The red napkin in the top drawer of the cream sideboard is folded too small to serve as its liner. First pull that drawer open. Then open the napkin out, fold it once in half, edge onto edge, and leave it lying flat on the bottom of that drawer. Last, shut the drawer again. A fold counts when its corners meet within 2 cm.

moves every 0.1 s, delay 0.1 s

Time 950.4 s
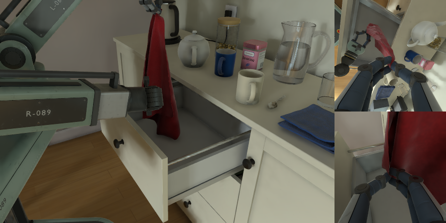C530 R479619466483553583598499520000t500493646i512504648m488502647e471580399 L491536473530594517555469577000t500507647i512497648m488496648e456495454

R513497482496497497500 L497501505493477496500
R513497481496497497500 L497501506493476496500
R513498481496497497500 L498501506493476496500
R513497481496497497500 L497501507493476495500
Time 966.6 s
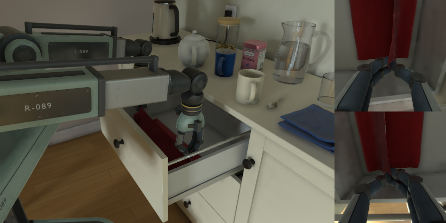C530 R517637416500600500586500551000t500494646i512504648m488502647e496572403 L471638493493599488414488450000t500507646i512496648m488496648e457572483

R505505503
L503502501501500498500
hold
hold
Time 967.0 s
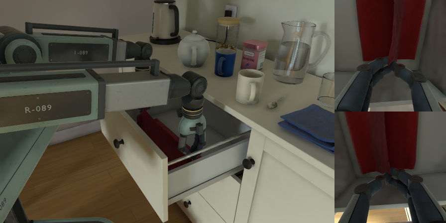C530 R519639418503600502586497550000t500494646i512504648m488502647e496573403 L473639494496599489414491450000t500507646i512496648m488496648e457573483

hold
hold
R500495500 L500495500
R501490500500500499500 L501490500
R502481501 L502480501
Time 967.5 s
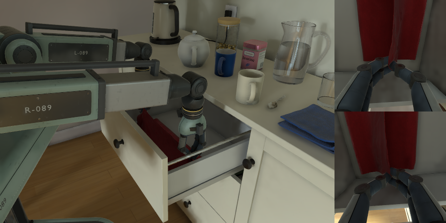C530 R519638418503600502586497550000t500494646i512504648m488502647e496573403 L473639494496599490414492450000t500507646i512496648m488496648e457572483

R503472501 L503471501501500499500
R505461502501500499500 L504461502501500498500
R506454503501500498500 L505453503502500497500
R507449504502500498500 L507448504502500497500
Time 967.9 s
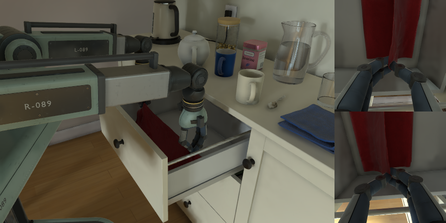C530 R520629418504600502586496550000t500494646i512504648m488502647e497564403 L474630495498600490414493450000t500507646i512496648m488496648e457564483

R508447504501500498500 L508446504502500496500
R510447505502500497500 L510446505502500496500
R512447506502500497500 L512447506502500495500
R514447507502500496500 L514447508503499494500
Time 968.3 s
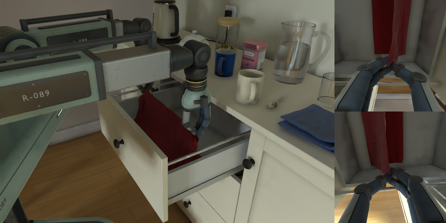C530 R523611420507600504586492550000t500494646i512504648m488502647e498551404 L477611497503600493414499450000t500507646i512496648m488496648e457551483

R515447508502500496500 L515448509503499493500
R516447509502500496500 L515448509503499493500
R516448509503500496500 L516448509503500493500
R516450509503500496500 L516449509504500493500
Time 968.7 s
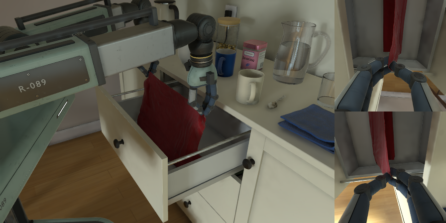C530 R527596423511599506586487550000t500494646i512504648m488502647e500537406 L482597499509599496414506449000t500507646i512496648m488496648e458538485

R516452509503500496500 L516451509504500493500
R515455509502500496500 L516455509503500494500
R516459509502500496500 L516459509503500494500
R515462509502500496500 L516462509503500494500
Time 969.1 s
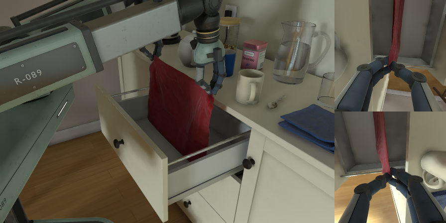C530 R533581426515598509585482550000t500493646i512504648m488502647e503525407 L487581502516599500415514449000t500507646i512496648m488496648e460527486

R515465508502500497500 L516464509503500495500
R515466508502500497500 L516466509503500495500
R515467508502500497500 L516467508503500495500
R514470508502500497500 L514471508503500495500
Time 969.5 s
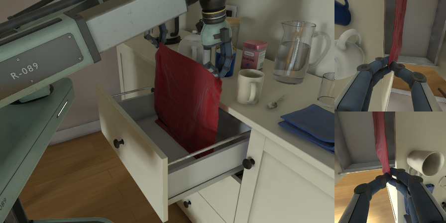C530 R537570429519598511584478549000t500493646i512504648m488502647e506516409 L492570505522598503416520450000t500507646i512496648m488496648e462519488

R512474506502500497500 L512474506502499496500
R509480505 L509480505
R506486503501500498500 L507486503501500498500
R504492501 L504492502
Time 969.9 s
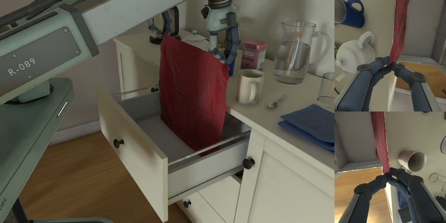C530 R541562431522597513584475549000t500493646i512504648m488502647e508511410 L496562508526596505417525450000t500507646i512496648m488496648e464513489

hold
hold
hold
hold
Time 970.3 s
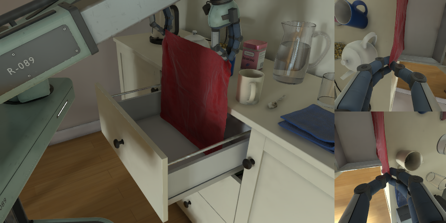C530 R542561431522597513583474549000t500493646i512504648m488502647e508510410 L497561508527596505417526450000t500507646i512496648m488496648e464513489

hold
hold
hold
hold
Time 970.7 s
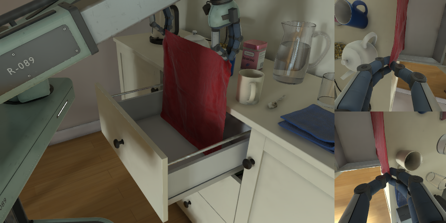C530 R542561431522597513583474549000t500493646i512504648m488502647e508510410 L497561508527596505417526450000t500507646i512496648m488496648e464513489

hold
hold
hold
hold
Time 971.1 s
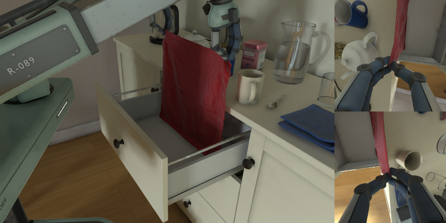C530 R542561431522597513583474549000t500493646i512504648m488502647e508510410 L497561508527596505417526450000t500507646i512496648m488496648e464513489

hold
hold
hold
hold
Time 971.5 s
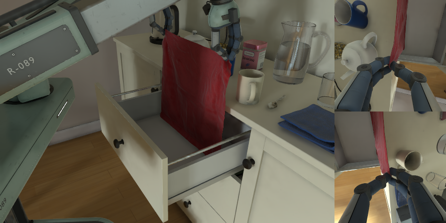C530 R542561431522597513583474549000t500493646i512504648m488502647e508510410 L497561508527596505417526450000t500507646i512496648m488496648e464513489

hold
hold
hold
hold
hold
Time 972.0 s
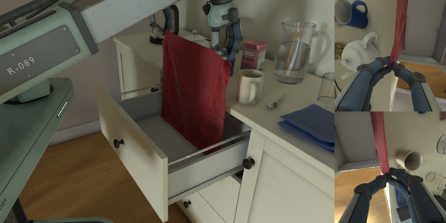C530 R542561431522597513583474549000t500493646i512504648m488502647e508510410 L497561508527596505417526450000t500507646i512496648m488496648e464513489

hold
L500499499
R500500500e500500500 L500500499e500500499
Re500499500 Le499499499
Re500498500 Le499498499
R500499499e499497499 L500499499e499497499
Re499497499 Le499497499
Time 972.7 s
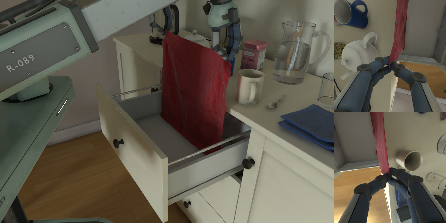C530 R542561431522597513583474549000t500493646i512504648m488502647e508509410 L497561508527596505417526450000t500507646i512496648m488496648e464512489

L500498499
hold
hold
hold
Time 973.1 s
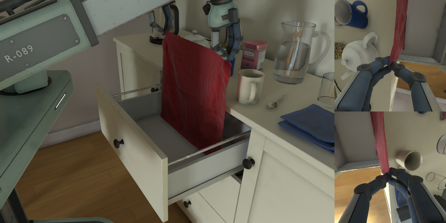C530 R542561431522597513583474549000t500493646i512504648m488502647e508509410 L497561508527596505417526450000t500507646i512496648m488496648e463512488

hold
R499499499 L499500499
L499501499
R497501498 L498503499500499501500
R496503498500500501500 L496504498500499502500
R495504497 L495506497500499503500
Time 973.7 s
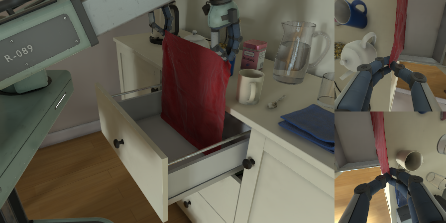C530 R541561431522597513583474549000t500493646i512504648m488502647e508509410 L496562508526596505417525450000t500507646i512496648m488496648e463512488

R493505496499499502500 L493507496500500503500
R491505495499499502500 L492507495499500504500
R490505494498499503500 L490507493499500505500
R488505492498500503500 L488506492498500506500
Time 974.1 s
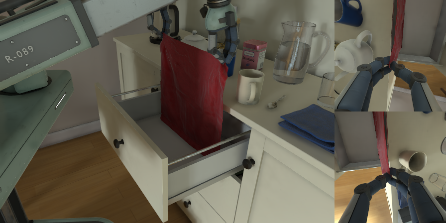C530 R539563430520597512584477550000t500493646i512504648m488502647e506511409 L494565507522597505416521450000t500507646i512496648m488496648e463514487

R486504491498500504500 L486505491498500507500
R484505490498500504500 L484505490497500507500
R484505489497500505500 L483506489497500507500
R483507489497500505500 L482508488496500508500
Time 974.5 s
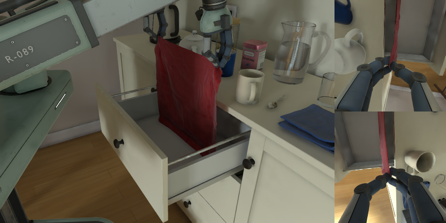C530 R534565427516598510584481550000t500493646i512504648m488502647e504512408 L489567504515599502415514449000t500507646i512496648m488496648e462515486

R481509488497500506500 L482510488496500508500
R479513487497500506500 L480513487496500509500
R477516486496500507500 L478516486496500510500
R476520485495500508500 L476520484496501511500
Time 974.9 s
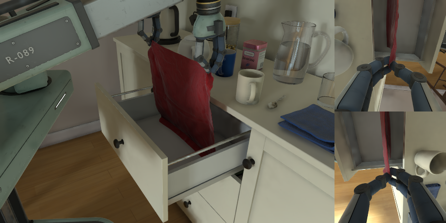C530 R527569423510599506585489551000t500494646i512504648m488502647e501515406 L482571500505600498414504449000t500507646i512496648m488496648e461518485

R474522484495500509500 L474523483495501512500
R474525483494500509500 L473526483495500513500
R473527483494500509500 L473527483495500513500
R473529483494500509500 L473529483495500513500
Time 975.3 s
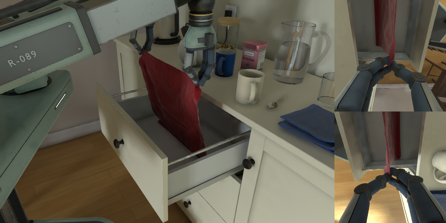C530 R519577418500600500586500551000t500494646i512504648m488502647e498521405 L473579495492599493414489449000t500507646i512496648m488496648e460525483

R473531483494500510500 L473530483495500513500
R474532483494500510500 L474532484495500512500
R475533484494500510500 L475533484494500512500
R475534485494500510500 L476534485494500512500
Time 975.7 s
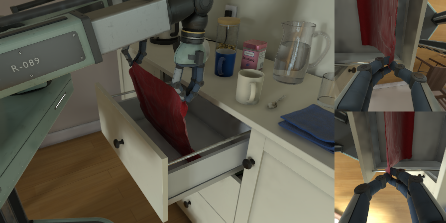C530 R510587413490599494585512551000t500494646i512504648m488502647e496530403 L465590489479597487417475450000t500507646i512496648m488496648e459534481

R476535485494500510500 L476534485493500511500
R477535485494500510500 L477534486493500511500
R478534486494500510500 L478534486493500511500
R480531487495500510500 L481531488494500510500
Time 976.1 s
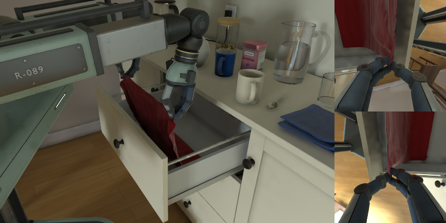C530 R502599408479597487583525550000t500494646i512504648m488502647e494541402 L457601485467592480421461453000t500507646i512496648m488496648e458545480

R483526489495500508500 L483527489495500509500
R487519492497500506500 L488520492496500507500
R491513494497500504500 L491513494
R495507497 L495507497
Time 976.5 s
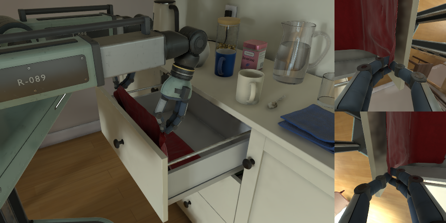C530 R497606405471594483581533548000t500494646i512504648m488502647e494548402 L452608482459588476425452455000t500507646i512496648m488496648e458553480

hold
R499501499
hold
hold
hold
